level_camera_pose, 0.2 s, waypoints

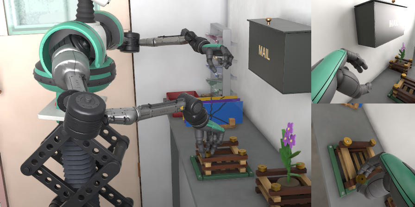R 142 553 1239, 0 100 0, 67 0 74, 18, tips 15 31 124, 24 64 125, 7 65 125, -10 40 58, -22 41 52. L 237 350 1589, 6 71 -71, -83 43 36, 32, tips 15 -23 124, 24 -71 125, 6 -70 125, -10 -40 66, -21 -39 59. Base. Camera 641, -1 29 96, 100 4 0
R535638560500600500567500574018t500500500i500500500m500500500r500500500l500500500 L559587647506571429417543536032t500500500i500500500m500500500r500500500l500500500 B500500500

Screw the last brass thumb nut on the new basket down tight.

R535638560500600500600500501003t500510497i499496499m500494498r500501499l500500499 L559588647l501500499
